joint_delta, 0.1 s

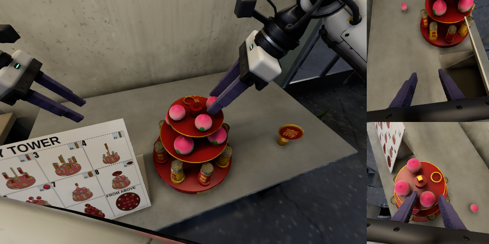R joints 81 25 -59 97 -86 92 -20, 457 -3 270, 0 45 -89, 100 0 0, 56. L joints 101 96 -90 112 -68 81 -43, 386 382 229, 23 -40 -89, -87 -50 0, 57. Torso joints 378. Base. Head 12 50. Camera 146 16 542, 63 13 -77, 21 -98 0

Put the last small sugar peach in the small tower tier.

R538493517482513513542500 B500500500
